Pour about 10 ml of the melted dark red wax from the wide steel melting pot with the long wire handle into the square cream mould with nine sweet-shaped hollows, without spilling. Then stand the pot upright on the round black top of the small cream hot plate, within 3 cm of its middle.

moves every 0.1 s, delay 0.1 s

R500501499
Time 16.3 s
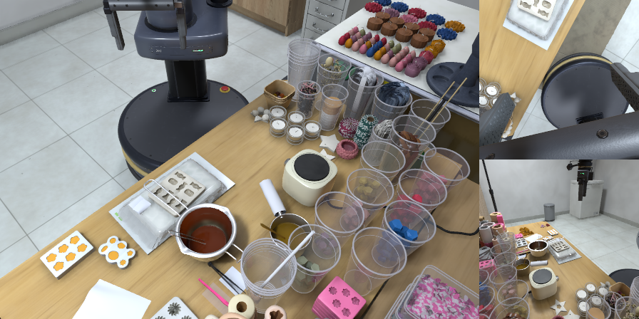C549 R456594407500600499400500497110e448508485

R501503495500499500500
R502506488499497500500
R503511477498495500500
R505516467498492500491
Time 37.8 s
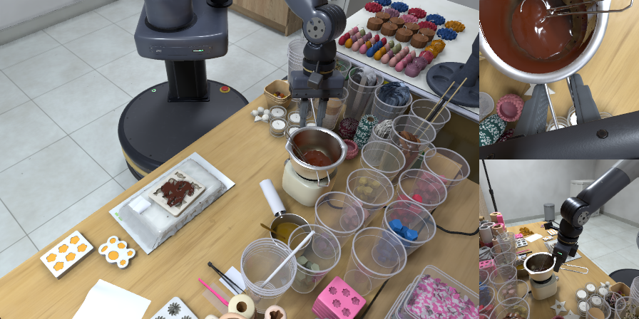C549 R543646404501597474400500497028e495537466

R499505499
hold
hold
hold
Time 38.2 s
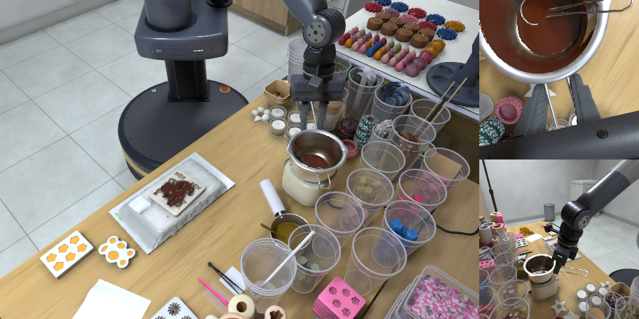C549 R543646403501596474400501497028e495538465

R499502500501501501524
hold
hold
hold
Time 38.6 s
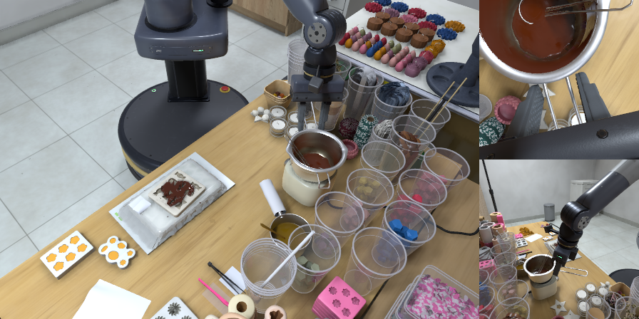C549 R543647404500597474400500498052e496538465

hold
hold
R499500499500500499504
R499495500
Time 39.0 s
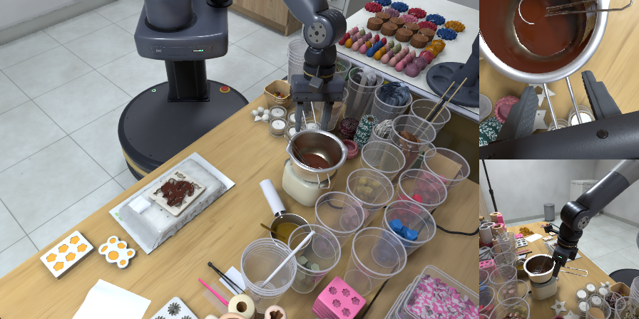C549 R543647404501597474400500498055e496538465

R499488502500500500509
R499477505
R499467507500500500508
R499463507
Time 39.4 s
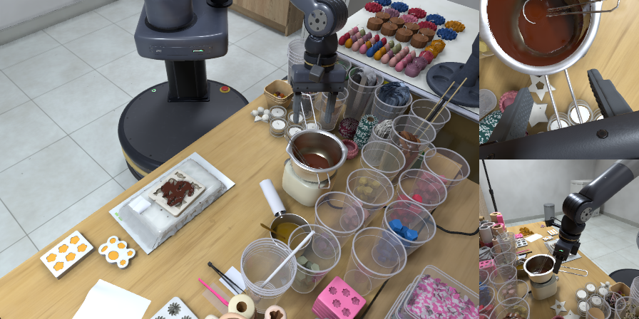C549 R542637406501597474400500498072e493532469

R500463506500500500504
R500470503
R499478501
R499489500
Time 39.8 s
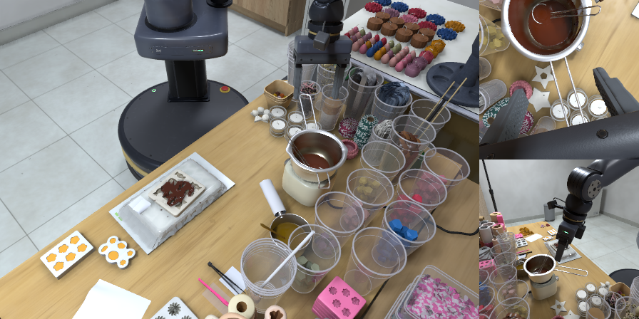C549 R542622408501596474400500498076e489526474

hold
hold
hold
hold
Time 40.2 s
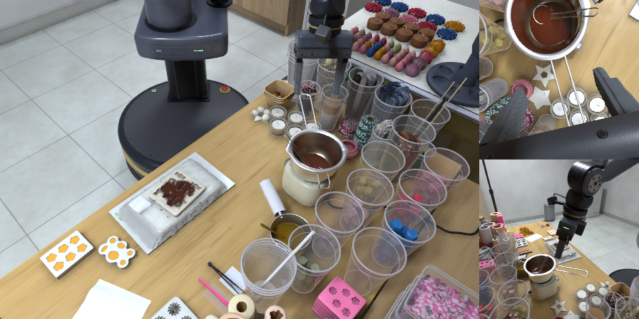C549 R542622408501597474400500498076e489526474

hold
hold
hold
hold
